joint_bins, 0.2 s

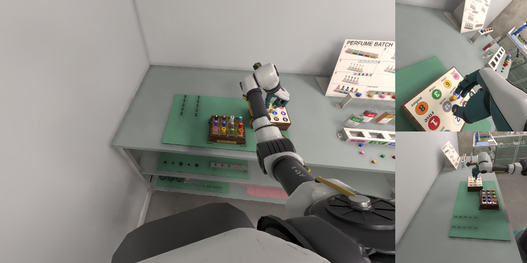R joints 37 22 63 -19 -94 77, 513 -522 116, 0 0 -100, -4 -100 0, 22, tips 15 29 125, 24 65 125, 6 66 126, -10 40 66, -22 39 59. Torso joints 439. Base. Camera 64 -26 673, 57 -16 -80, -28 -96 0

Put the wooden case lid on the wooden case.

139 126 105 121 126 148 58 128 128 128 128 128 128 128 128 128 128 128 128 128 128 128 128 128 128 128
